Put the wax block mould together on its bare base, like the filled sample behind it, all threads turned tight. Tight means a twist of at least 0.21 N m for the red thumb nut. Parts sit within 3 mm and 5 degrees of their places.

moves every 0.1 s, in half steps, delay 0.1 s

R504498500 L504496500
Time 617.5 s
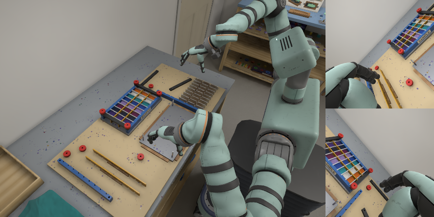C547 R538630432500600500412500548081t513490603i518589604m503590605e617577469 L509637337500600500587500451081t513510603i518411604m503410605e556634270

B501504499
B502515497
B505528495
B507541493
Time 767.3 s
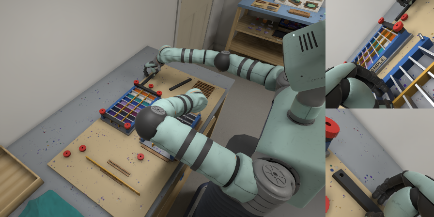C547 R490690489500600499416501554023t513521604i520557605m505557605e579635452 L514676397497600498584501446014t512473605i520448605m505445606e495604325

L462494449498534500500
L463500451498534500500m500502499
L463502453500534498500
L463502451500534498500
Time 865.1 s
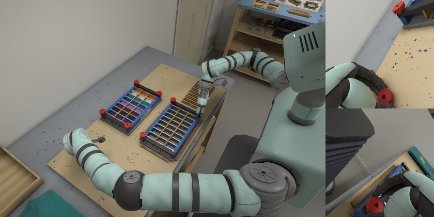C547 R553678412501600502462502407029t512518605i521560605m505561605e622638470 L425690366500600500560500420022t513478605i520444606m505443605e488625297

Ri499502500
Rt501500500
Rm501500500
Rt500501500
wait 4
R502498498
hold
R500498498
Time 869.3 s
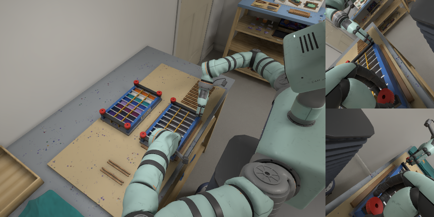C547 R553678412501600502462502407032t513517604i520562605m506561605e622640469 L519675357500600500461500408022t513478605i520444606m505443605e495607269

hold
hold
hold
L504498502
L504498504
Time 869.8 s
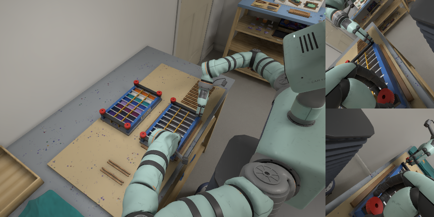C547 R553678412501600502462502407032t513517604i520562605m506561605e622640469 L519675357500600500461500408022t513478605i520444606m505443605e495607269

L502498502502500498500
L502500500502502498500
L502500500500512500500
L502502500500526502500
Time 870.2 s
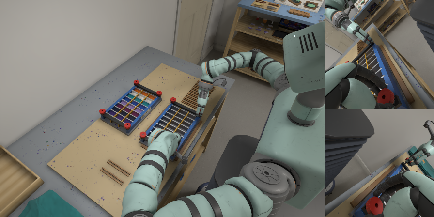C547 R553678412501600502462502407032t513517604i520562605m506561605e622640469 L519675358501600500457501410022t513478605i520444606m505443605e495608270

L502504500500532500500
L502502500500532500500
L502502498500530500500
L502502498500530500500t502492498
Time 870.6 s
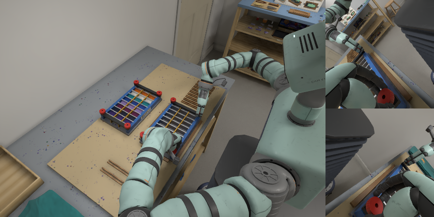C547 R553678412501600502462502407032t513517604i520562605m506561605e622640469 L519677358501600500437501423022t513478605i520444606m505443605e493611273

L502502498500532500500
L502502500500532500500
L502500500500530500500
L502500500500528502500
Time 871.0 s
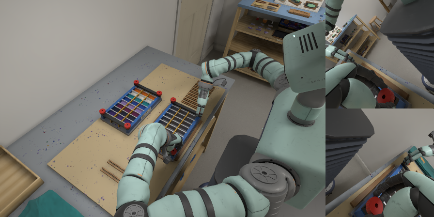C547 R553678412501600502462502407032t513517604i520562605m506561605e622640469 L519677358501600500420501440022t515478605i520444606m505444605e491614276

L502500498500518502500
L502498498
Lt499492499
hold
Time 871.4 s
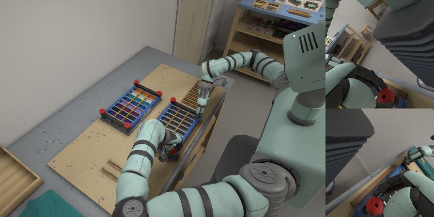C547 R553678412501600502462502407032t513517604i520562605m506561605e622640469 L519677358500600500415500447022t515478605i520444606m505444605e491614278

L502500498500500500500t499494499i500504499m500502500
Lt500498499i500501500m500501500
Lt501500500i500499500m500499500
R502498498 Lt501501500i500498500
Lt501502500i500498500m500498500
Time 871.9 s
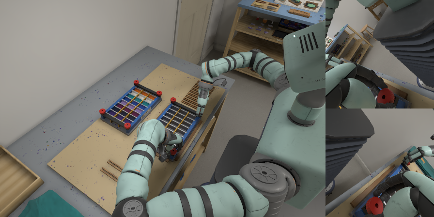C547 R553678412501600502462502407032t513517604i520562605m506561605e622640469 L519678358500600500415500447024t515480605i520443606m505443605e491614278

Lt500502500i500497500m500497500
Lt500503500i500496500m500496500
L502496500t499502500
Lt498501500
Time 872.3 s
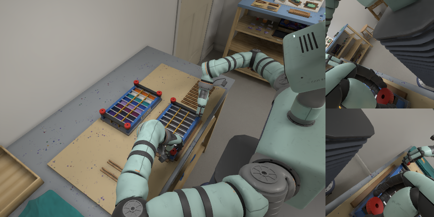C547 R553678412501600502462502407032t513517604i520562605m506561605e622640469 L519678358501600500415500447031t515482605i520439606m505439605e491615278

hold
hold
hold
R498496494 L508498501
R497496488498500502500 L514498505
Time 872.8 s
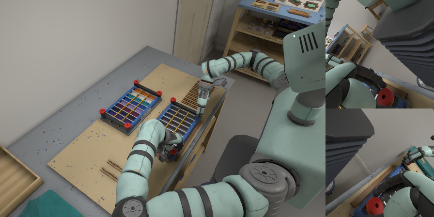C547 R553678411501600502462502407032t513517604i520562605m506561605e621640469 L520678358500600500415500447032t513483605i520438606m505438605e491615278

R505496484 L509498513502500500500
R513496483 L503498518
R516498473t501504500 L506498527t499496499e494500532
R518498473t502506500 L504498528t499494499
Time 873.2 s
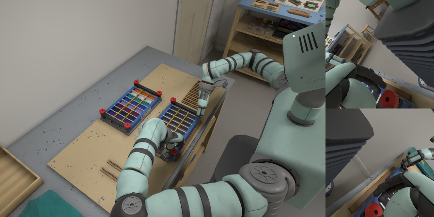C547 R554678408500600501462501407037t511512605i520562605m506561605e621640469 L520678361501600501415501447037t513488605i520438606m505438605e490615282

R533496516t501509499 L466496502t499492499
R544496559t501508499 L434496471t500494499
R517498541t500502500 L466496470t500499500
R480498505t500499500 L515498481t500501500
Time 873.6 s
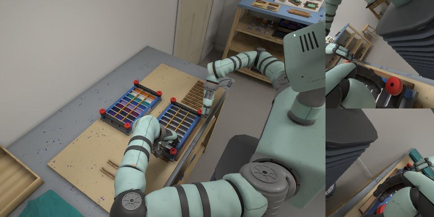C547 R560678414500600501462500407030t513519604i520562605m506562605e630637470 L512678360501600501415501447031t512481604i520437606m505438605e491615279

R466498498t499498500 L527500480i501502499
R465498508 L522500473
R467498512m498494499 L518498471i501506499
R471498514m497492498 L516498469t501501500i501507499
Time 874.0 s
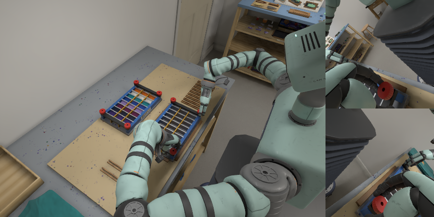C547 R554678414500600500463500407036t513518604i521564606m507567606e624639470 L517678357500600501416501446035t512482604i520434605m505435606e492614275

R476498524i499495499m498493498 L507500464i500506499m501505499
R480498527i499493499m500498499 L502500466i500501500m501508498
R479498478i499489499m501501500 L530498506i500499500m501510498
R483498431i499490499m501502501 L557496546i500498501m500509499e482500559
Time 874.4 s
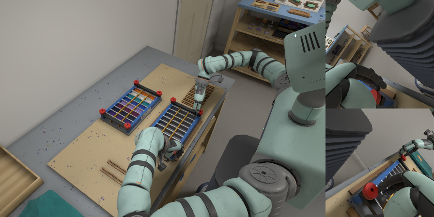C547 R548678415500600501462501407031t513518604i520562605m505560604e619640469 L521678352500600501415501447031t513483604i520440605m506439605e493614272

R503498452500500500500i500497500 L531496540m500502500e485500547
R525496492i500502500 L491498519m499498500
R536498499 L477498518t498500500m500497500
R539498489t505499501 L480496527
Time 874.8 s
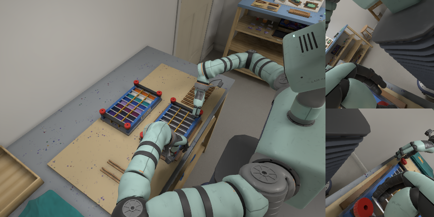C547 R550678410500600501463501407032t507516604i520560605m506562605e619640469 L523678358501600500415501447032t518484604i520438606m505440605e491614279

R532496476t508502501 L495496536t493497500m500499501
R526496476t510507500 L500496532t493494500
R535498517t507510500 L466498502t495491500
R542498557t502506499 L434498471t499494500
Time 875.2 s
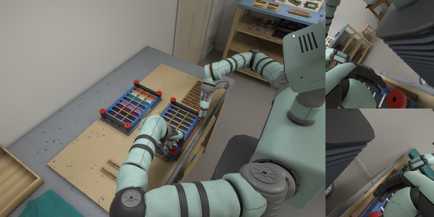C547 R557678409500600501462501407033t515516605i520561605m506562605e625639470 L517678363501600500415501447032t510483605i520438606m505438606e490616283

R515496541t498501500 L466496470t502499500
R482498505 L515496481
R466498498 L529500480t502502500
R466498506t499499500m498497500 L522500471
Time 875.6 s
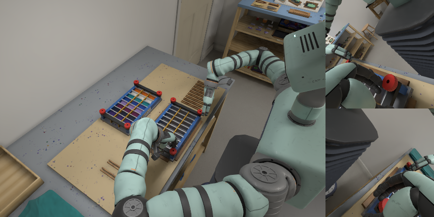C547 R557678413500600500463500407034t514517605i520561605m507567606e626638470 L516678359500600501416501446034t512482605i519434606m505438606e491615278

R467498510m498493499 L516498469i501506499e507488482
R469498514m498491499 L516498469m500502499
R474498526i499496500m499492498 L507500464i500506499
R480498527i498493500m500498499 L502500466i500501500m501508498
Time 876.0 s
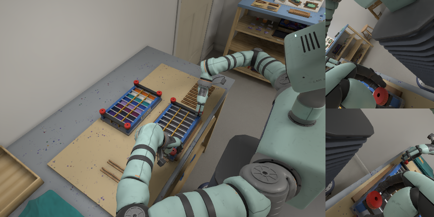C547 R551678416500600500463500407035t513517605i521568605m505561605e622638469 L519678353500600501415501447035t512483605i520439605m505432606e493613272

R481498479i498490500m500501500 L532498506i500499501m500510498
R483498431i499490500m500503501 L559498546m500509498
R501498452i500497500 L529498540i500499500m500502500
R525498492i501501500 L489496519m500498501
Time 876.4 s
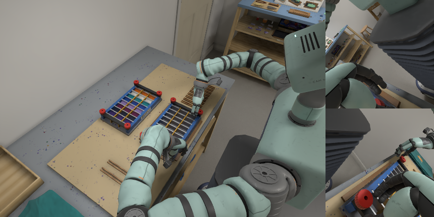C547 R547678409501600501463501407031t513517605i519559606m505561605e616640468 L525678356500600500415501447031t513483605i520439606m506441604e491614278

R536496499i501503500 L477496518
R539496489 L482496527t495500499
R532498476t507504500 L495496536t493497499
R524498476t507508500 L500496532t493493499
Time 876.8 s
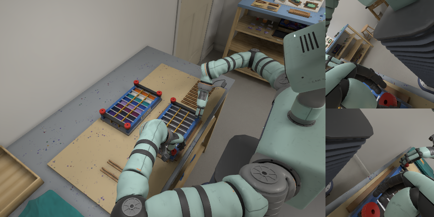C547 R553678408500600501462501407039t509510605i520561606m505562606e621639469 L521678361501600500415501447038t516489605i520439605m506439605e490615282

R533498516t505510500e538498503 L466498502t496491499
R542496557t501506500 L434498469t500495500
R517496539t499501500 L466496470t502499500
R482498505t498498500 L515498481t502501500
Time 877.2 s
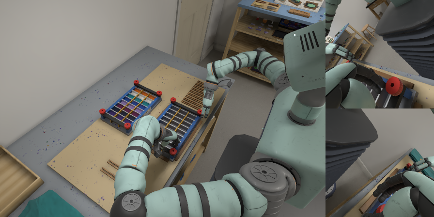C547 R560678414500600500462500407031t515519605i520562606m505563606e630637470 L512678361501600501415501447031t511482604i520438605m506439605e491616279

R466498500m500498499 L529500480
R465498508 L522500471
R467498512m499492499 L518498469i501505499
R471498514m499491498 L516498469i500507499e507488480
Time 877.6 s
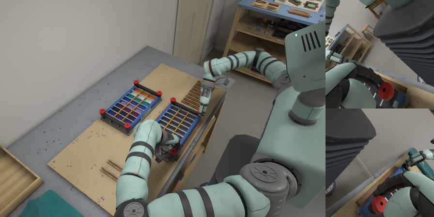C547 R554678414501600500463500407036t513517605i521564606m506567606e624639469 L517678357500600501416501446036t512483604i520434606m505435606e492615275

R476498524i498495499m499492498 L507500464
R480498527i498492499m499497499 L502498466i500501500m500508498
R479498478i498489499m500501501 L530498504i500499501m500509498
R483498431i499490499m500503501 L557498546m499508498
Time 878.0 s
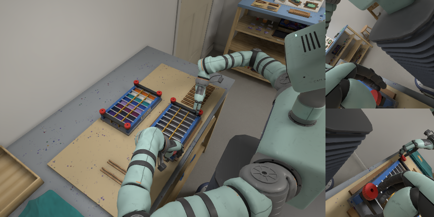C547 R549678417500600500462500407032t513517605i520564606m505559604e619640469 L519678350500600501416501447032t512483604i520440605m506437605e493613272

R503498452i500497500 L531498542i500499500m500501499
R525496494i501502500 L491496519m500498500
R536496499 L477496516m500497501
R539498487 L480496527
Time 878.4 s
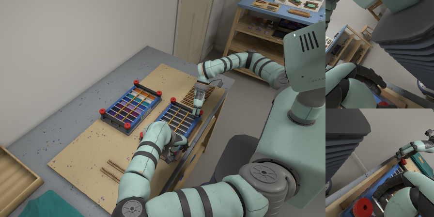C547 R550678410500600501463501407033t508515605i520560605m505562605e619640469 L523678358501600500415501447033t518484604i520439605m505440604e491615279

R530498476t507504500 L493496536t493497500
R524498476t508509499 L500498532t493494500
R535496517t505511499 L466498502t495491499
R542496559t501506499 L434496471t500495500
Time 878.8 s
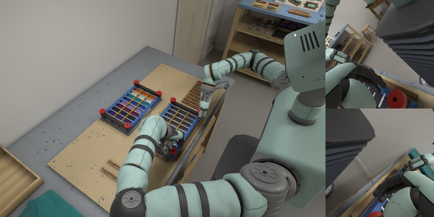C547 R556678407500600501462501407033t514516604i520561605m505562605e625638470 L520678364501600500415501447034t511484605i520439605m505438605e490616282

R515496541t499500500 L468496470t502499500
R482498505t498498500 L515498481t503501500e503492490
R466500498 L529500480
R465498508m499496499 L522500471t501501500
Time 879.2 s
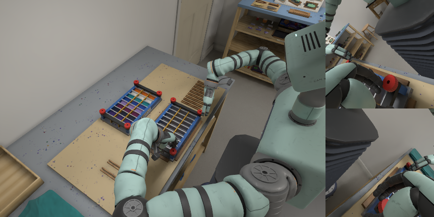C547 R558678413500600500463500407033t514518604i520561605m507566606e626638470 L515678359500600501416501446033t512482604i519435605m505438605e491615278

R467496512 L516498469i501505500
R469498514m499491498 L516498469i501507500
R476498524i498495500m499492498 L507500464i500506499m501506499
R480498527i498492500m499497500 L502500468i500501500m501508499
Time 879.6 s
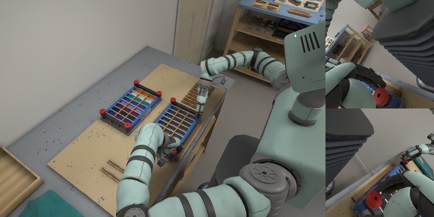C547 R551678416500600500463500407035t513517604i522568606m505561605e622638470 L519678353500600501415501447035t513483604i521439606m505432606e493614272

R479498478i498489499m500501500 L532498506i500499500m500510498
R483498431i499489499m500502501 L557498546i500498500m499509498
R501498452i500498499 L531498540m500502499
R525498492i500502500m500501500 L491496519m500498501
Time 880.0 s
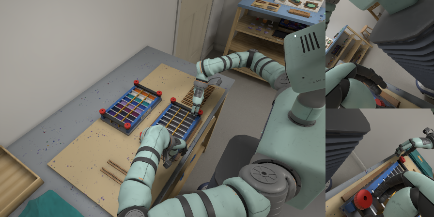C547 R547678409501600501463501407030t513517604i519558605m505561605e616640468 L525678356500600501415501447030t513483605i520439605m505442604e491615277

R536496499 L477496516m500497501
R539496489t504500501 L480496527t495500500
R532498474t507504501 L493496536t493497499e491500539
R524498474t508508500 L500496532t493494499
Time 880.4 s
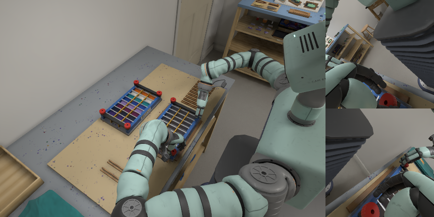C547 R553678408500600501462501407039t509510605i520561605m505561605e621639469 L521678361501600500415501447038t516489605i520439605m505439605e490615282

R533498518t505510499 L466498502t495491499
R546496561t501506499 L432498473t499495500
R533496546t498501500 L450496472t502499500
R511498515t498499500 L483496489
